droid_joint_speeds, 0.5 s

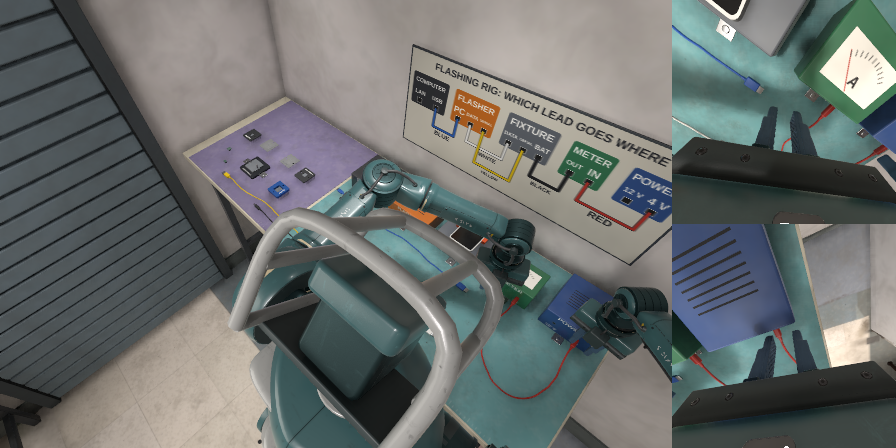R joints 101 42 -114 88 -80 74 -130, 512 -235 62, -1 1 -100, -12 -99 -1, 25. L joints 95 9 -104 79 -82 78 -88, 483 -10 75, 0 -1 -100, 40 -92 1, 20. Torso joints 382. Base. Camera -54 -99 904, 38 48 -79, 74 -67 -6

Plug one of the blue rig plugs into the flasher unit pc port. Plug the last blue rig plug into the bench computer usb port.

[0.05, 0.18, -0.03, 0.10, -0.02, 0.01, 0.61, 0.78, 0.04, 0.25, -0.03, 0.22, -0.01, -0.03, 0.48, 0.82, 0.000, 0.000, 0.000, 0.000]
